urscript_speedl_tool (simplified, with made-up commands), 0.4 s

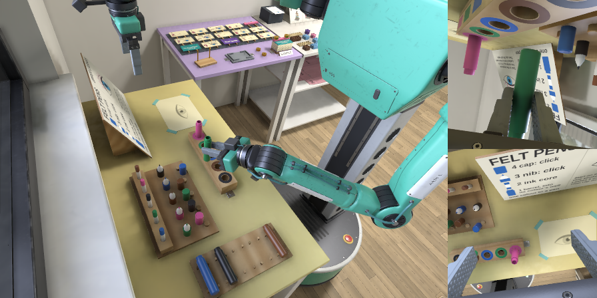R -220 389 687, 0 100 0, -46 0 89, 110. L 2 614 585, -79 34 51, -54 1 -84, 22. Base. Camera 733, 6 72 69, 100 -8 0

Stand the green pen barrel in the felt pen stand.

right: speedl(in_tool([0.000, 0.000, 0.000, 0.00, 0.00, 0.00]), a=5)
right: rq_move(0)
left: speedl(in_tool([-0.006, -0.035, 0.029, 0.00, 0.00, 0.00]), a=5)
left: rq_move(255)
set_base([0.000, 0.000, 0.000])
